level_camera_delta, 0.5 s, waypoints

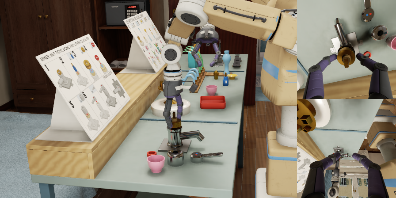R 210 369 1608, -13 82 -56, 97 0 -24, 30, tips 0 -24 146, 0 23 147. L 61 494 1306, 0 100 0, -46 0 -89, 50, tips 0 34 146, 0 -33 147. Base. Camera 589, -2 30 95, 100 5 0

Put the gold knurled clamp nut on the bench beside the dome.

R500500500500500500501t500500500i500501500 L500500500500638500501t500500500i500500500 B500500500
